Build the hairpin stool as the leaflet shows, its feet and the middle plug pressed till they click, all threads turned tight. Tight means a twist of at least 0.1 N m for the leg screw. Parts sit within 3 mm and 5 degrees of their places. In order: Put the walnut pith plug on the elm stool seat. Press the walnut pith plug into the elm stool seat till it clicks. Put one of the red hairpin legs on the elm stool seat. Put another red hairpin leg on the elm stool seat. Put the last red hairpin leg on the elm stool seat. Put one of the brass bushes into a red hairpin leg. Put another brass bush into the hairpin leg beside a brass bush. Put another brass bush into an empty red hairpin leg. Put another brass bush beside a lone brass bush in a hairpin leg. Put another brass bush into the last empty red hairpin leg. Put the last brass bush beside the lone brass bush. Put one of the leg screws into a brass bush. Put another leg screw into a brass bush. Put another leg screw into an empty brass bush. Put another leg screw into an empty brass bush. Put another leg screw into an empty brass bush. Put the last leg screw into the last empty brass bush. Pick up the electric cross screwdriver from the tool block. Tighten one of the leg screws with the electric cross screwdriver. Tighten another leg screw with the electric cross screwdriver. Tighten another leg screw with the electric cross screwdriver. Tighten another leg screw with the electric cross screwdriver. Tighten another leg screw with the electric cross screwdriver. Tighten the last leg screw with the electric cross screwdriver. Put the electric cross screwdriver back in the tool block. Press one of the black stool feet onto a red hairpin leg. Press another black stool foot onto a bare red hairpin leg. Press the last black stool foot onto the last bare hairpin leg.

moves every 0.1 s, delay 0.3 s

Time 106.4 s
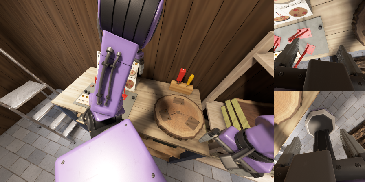C549 R572598262500600500554500416094e592523182 L492594382499600501577501437061e498508305 E558549

L421515505502475500500e477505525
L422515504502474500500e475507526
L423517506503473501500e473510530
L425519512503473501500e470514534
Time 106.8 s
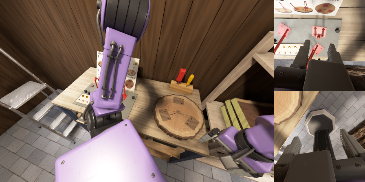C549 R572598262500600500554500416094e593523183 L469598387499600503590502457044e493509313 E558549

L427526517503474500500e466521539
L431532522502476500500e462528541
L435539524502477500500e460534541
L438543524502478500500e459539538
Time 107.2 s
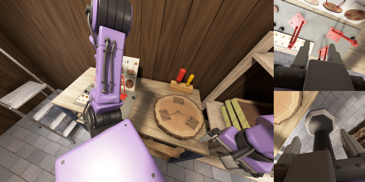C549 R572598262500600500554500416094e592523183 L442604390498600505599503488044e483512323 E558549

L440547523503479500500
L442549523503480500500
L445552522503481500500
L448554521503482500500
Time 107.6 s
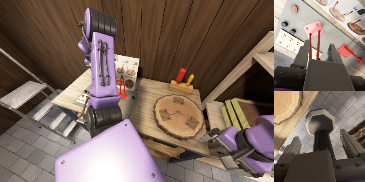C549 R572598262500600500554500416094e593523182 L416618398497600506598502519044e465527340 E558549

L454554518503484500500
L463552515502487500500
L476544510502492500500
L488535505
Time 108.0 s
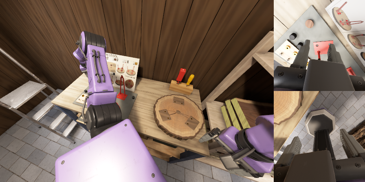C549 R572598262500600500554500416094e593523183 L399634405496600507592501539044e453542347 E558549

L496520502502498500500
hold
L500502500
L500500500
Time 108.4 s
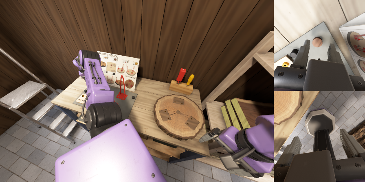C549 R572598262500600500554500416094e593523182 L388650409495600508587500550044e443559349 E558549

hold
L500501500
L501508498
L501516495499500501500
L500520494
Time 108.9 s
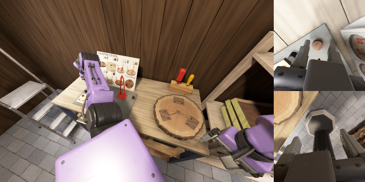C549 R572598262500600500554500416094e593523183 L388653409495599509586499550044e442560349 E558549

L500519495
L500515498
L500511499
hold
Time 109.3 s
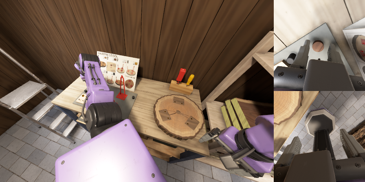C549 R572598262500600500554500416094e592523183 L388657408495600508586501550044e441562349 E558549

hold
hold
L500501500500501500460
L500501500500501500460
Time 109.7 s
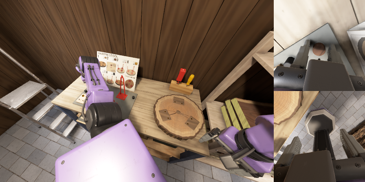C549 R572598262500600500554500416094e592523183 L388661408495600508586501550044e440565349 E558549

L500501500500500500461
hold
hold
hold
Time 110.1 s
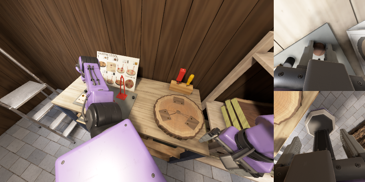C549 R572598262500600500554500416094e592523183 L388661408495600509587500550028e440565349 E558549

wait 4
L501483499500501500500
L505463498500502500500
L514441495499505501500
L524431490499508501500
L532426486498512500500
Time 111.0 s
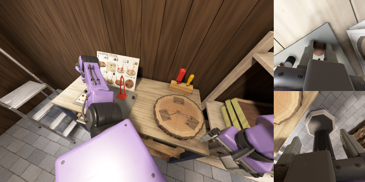C549 R572598262500600500554500416094e593523182 L389659407495599509587500550028e441564349 E558549

L538427484498514500500
L542431483498515500500
L545434482497517500500
L549437480497518500500
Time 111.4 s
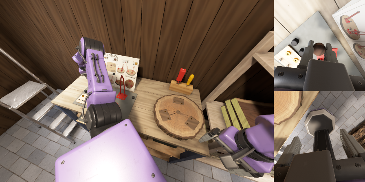C549 R572598262500600500554500416094e592523183 L398632404495599509592502538028e454539346 E558549

L553440479497520499500
L560450477497522499500e541462463
L567461476497525499500
L574475478497528500500
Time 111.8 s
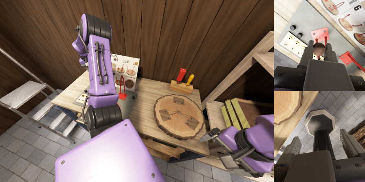C549 R572598262500600500554500416094e593523183 L415609397496600507598503518028e469521335 E558549

L578486481497530500500
L581493487497532499500
L582497491497532499500e528492473
L583501495498531499500e526496478
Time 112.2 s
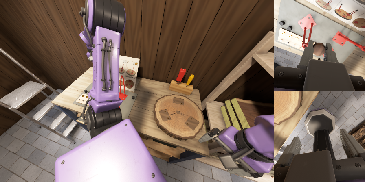C549 R572598262500600500554500416094e593523183 L440599390498600506599503486028e483511322 E558549

L583506495498529499500e525500482
L583513494498528499500e522501486
L581519490498526499500e521503489
L579523486499525498500e521504491
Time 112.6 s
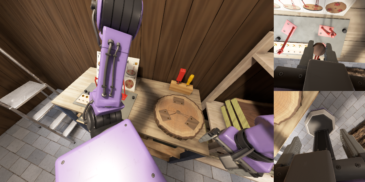C549 R572598262500600500554500416094e593523183 L469599388500600504587502450028e493509313 E558549

L577525483499524498500e521506491
L576527478499524498500e521506490
L575527474499523498500e521507490
L573528469499523498500e521507489
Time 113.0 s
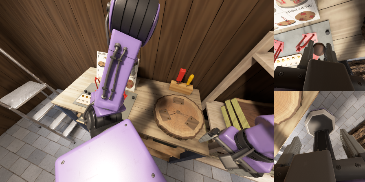C549 R572598262500600500554500416094e592523183 L493605385501600502570501429028e499510310 E558549

L571527465500523498500
L569527461500524498500
L567527457500524498500
L565527453499525498500e519509487
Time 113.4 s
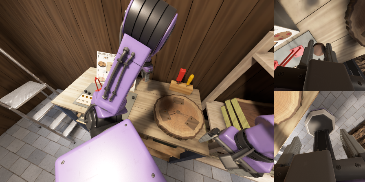C549 R572598262500600500554500416094e592523183 L522615374503600500545499411028e509513305 E558549

L562528450499526497500e519510486
L560528447499527497500e516510489
L559528446500528497500e513509495
L560527448500529497500e513512501
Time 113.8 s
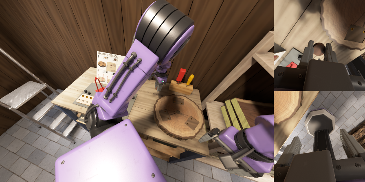C549 R572598262500600500554500416094e593523183 L544625359505600499516498401028e516516300 E558549

L561526453500530497500e516516506
L559525462500526497500
L553524472500522497500
L538524482500515497500
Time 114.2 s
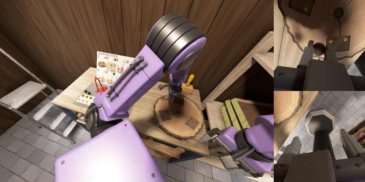C549 R572598262500600500554500416094e593523183 L565635341506600497482499402028e521520299 E558549

L522524490
L509517496500504498500
L503508498500501499500
hold
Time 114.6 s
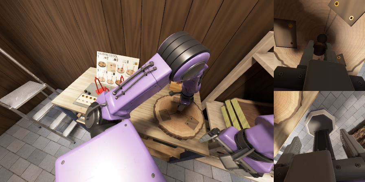C549 R572598262500600500554500416094e592523183 L579642334508600496462499407028e527527301 E558549

hold
hold
L499506498
L497512497
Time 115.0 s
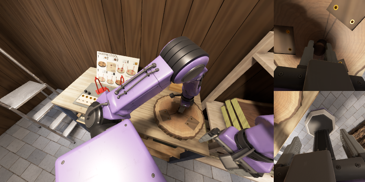C549 R572598262500600500554500416094e593523183 L580645333509600496461500408028e529530302 E558549

L495515496
L496513496
L497511497
L498508498
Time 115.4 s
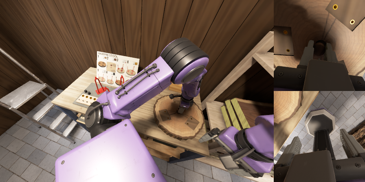C549 R572598262500600500554500416094e593523183 L580648333509600496461500408028e529530302 E558549

hold
L500502500
hold
hold
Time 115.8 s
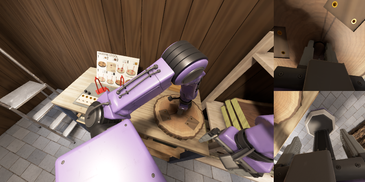C549 R572598262500600500554500416094e592523183 L579652332509600496461500408028e530532303 E558549

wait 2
L499501500
L499502500
L499503500
hold
L500502500
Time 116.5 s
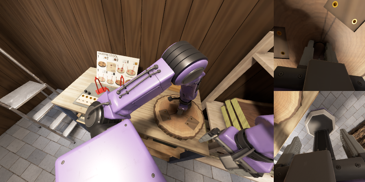C549 R572598262500600500554500416094e592523183 L579652332509600496461500408028e530532303 E558549

hold
hold
hold
L500501500
L500500500500500500516
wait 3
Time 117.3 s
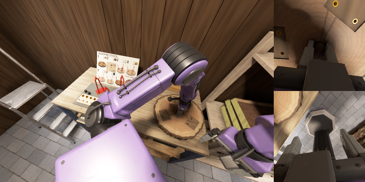C549 R572598262500600500554500416094e593523183 L579653332509600496461500408028e531533303 E558549

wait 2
L503498501
L506496502
L509495501
L509496501
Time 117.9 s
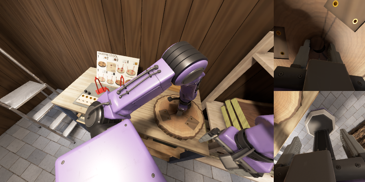C549 R572598262500600500554500416094e593523183 L579653332509600496461500408044e531533303 E558549

L507498500
hold
hold
hold
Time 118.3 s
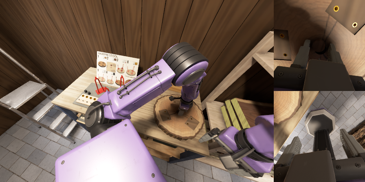C549 R572598262500600500554500416094e592523183 L582651332509600496461500408044e531533303 E558549

L500500500500500500460
L500500500500500500460
L500500500500500500462
hold
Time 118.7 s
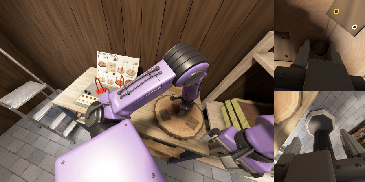C549 R572598262500600500554500416094e593523183 L582651332509600496461500408039e531534303 E558549

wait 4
L500498500
L499496500
L495495500
L491496499
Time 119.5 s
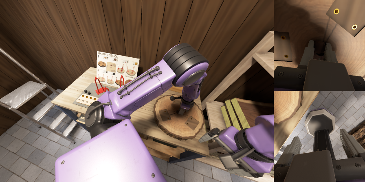C549 R572598262500600500554500416094e592523183 L582651332509600496461500408027e531534303 E558549

L489499499
L490501500
L494502500
hold
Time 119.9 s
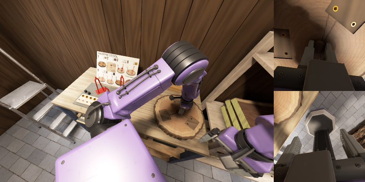C549 R572598262500600500554500416094e593523183 L580650332509600496461500408027e530532303 E558549

hold
hold
hold
L499501500
L499502500
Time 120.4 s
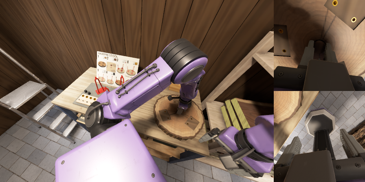C549 R572598262500600500554500416094e592523183 L578650332509600496461500408027e529531303 E558549

L500504500
L500504500
L500504500
L500503500
hold
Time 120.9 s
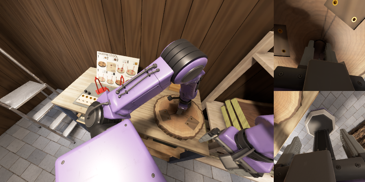C549 R572598262500600500554500416094e593523183 L578651332509600496461500408027e530532303 E558549

L500502500
hold
hold
L500502500500500500518
hold
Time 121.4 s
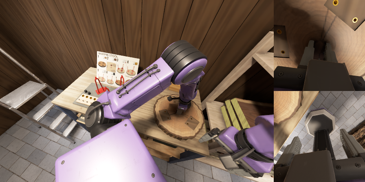C549 R572598262500600500554500416094e593523183 L578652332509600496461500408027e530532304 E558549

L500501500
hold
L499496500501500503500
L499491500503500507500e503500490
L499489500504500509500e503500488
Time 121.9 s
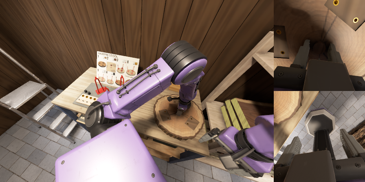C549 R572598262500600500554500416094e592523183 L578652332509600496461500408045e530532304 E558549

hold
hold
hold
hold
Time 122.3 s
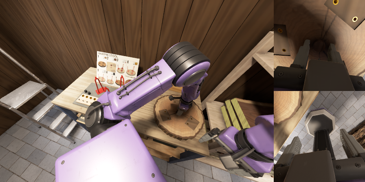C549 R572598262500600500554500416094e593523183 L578650332503600499461500408045e531532301 E558549

L500500500500500500460
L500500500500500500460
L500500500500500500460
L500500500500500500486
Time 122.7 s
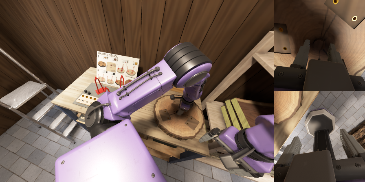C549 R572598262500600500554500416094e593523183 L578649332500600500461500408045e531532300 E558549

hold
L500502500
L500504500e500501505
L500505500e500502507
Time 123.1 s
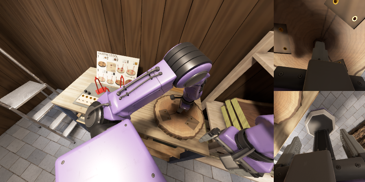C549 R572598262500600500554500416094e592523183 L578649332500600500461500408000e531532300 E558549

L500504500e499501508
hold
hold
hold
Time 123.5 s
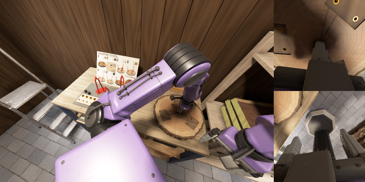C549 R572598262500600500554500416094e593523183 L578651332500600500461500408000e531533302 E558549

L500505500
L499507500
L499510500
L499512500
L499514500
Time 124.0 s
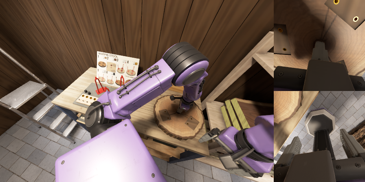C549 R572598262500600500554500416094e593523183 L578651332500600500461500408000e531533303 E558549

L499516500
L499518500
L500518500
L500519500
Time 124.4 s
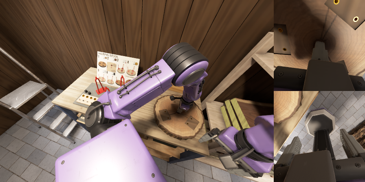C549 R572598262500600500554500416094e593524184 L579651333501600501461501408000e532533304 E558549

hold
hold
hold
L503503503500500500510
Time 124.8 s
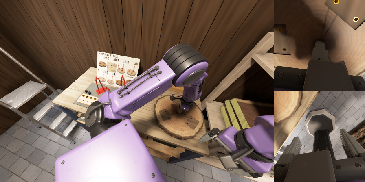C549 R572598262500600500554500416094e594524184 L579651333501600501461501408000e533534304 E558549

L503503503500500500505
R503501503
hold
R500500500
L501502501500500500500
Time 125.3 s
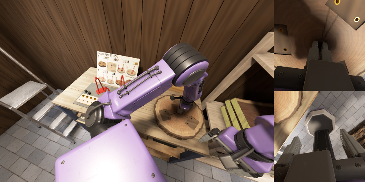C549 R572598262500600500554500416094e593523183 L579651333501600501461501408011e531533303 E558549

L500501501
L500496501
L497482502500498500500
L492468504500493500500
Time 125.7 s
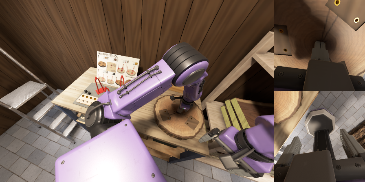C549 R572598262500600500554500416094e593523183 L579651333500600500461501408000e531533303 E558549

L479460510500483500500
L467461516499473500500
L458465522499465500500
L456469525499461500500
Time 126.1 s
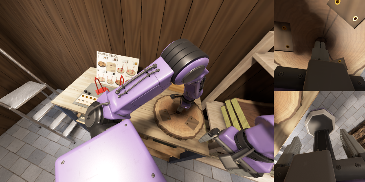C549 R572598262500600500554500416094e592523182 L578646333500600500464501407000e528530302 E558549

L457473528500460500500e481481492
L459475529500460501540e485486493
L461477532500460501500e488490496
L463478534500460500500e490492500
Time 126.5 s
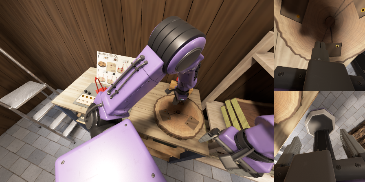C549 R572598262500600500554500416094e593523183 L565633340501600500500500400000e520519300 E558549

L463479536500460500500
L462479537499460500500
L459479537499460501500
L457479536500461501500
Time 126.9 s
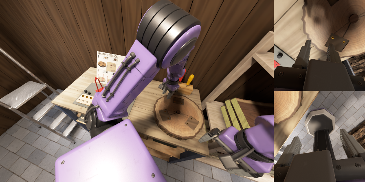C549 R572598262500600500554500416094e593523183 L551624351501600500548500412040e514515298 E558549

L455479535500461501500
L453480533500461500500
L451481531500460500500e494499508
L449482529500460500500
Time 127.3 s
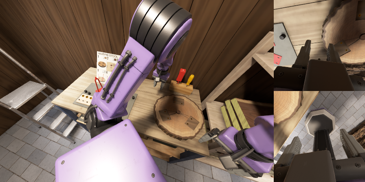C549 R572598262500600500554500416094e593524183 L536617364501600500584499446040e511513300 E558549

L447483527500461501500
L446484524500461501500
L445485521500461501500
L445486518500460501500
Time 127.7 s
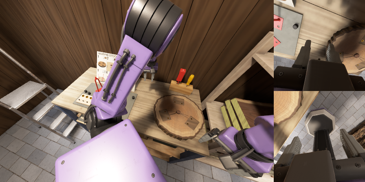C549 R572598262500600500554500416094e593524183 L519610375501600500600499492040e508512304 E558549

L445488516500460501500
L446491513500461501500e495503513
L448494510500461500500e495504513
L450497507500463500500e495504513
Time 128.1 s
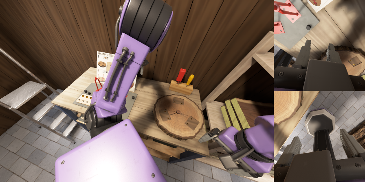C549 R572598262500600500554500416094e593523183 L500604383501600500592499539040e504511308 E558549

L457500504500467500500
L465503502500473501500
L478510500500482501500
L488515498500489501500
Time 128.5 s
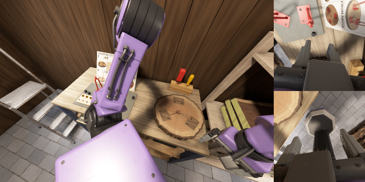C549 R572598262500600500554500416094e593523183 L481601387501600500563500578040e502512313 E558549

L495513498
hold
hold
L500500499
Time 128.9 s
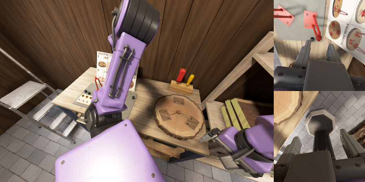C549 R572598262500600500554500416094e593523183 L471605387501600500540500592040e501514317 E558549

hold
L501502500500501500484
L501511500501501500500
L501520500501501501500
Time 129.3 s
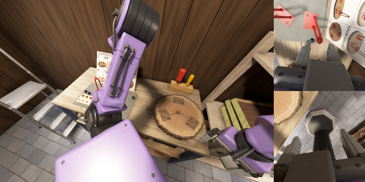C549 R572598262500600500554500416094e593523183 L471606386500600500539500592040e501514317 E558549

L501523500
L501518500
L500510500
hold
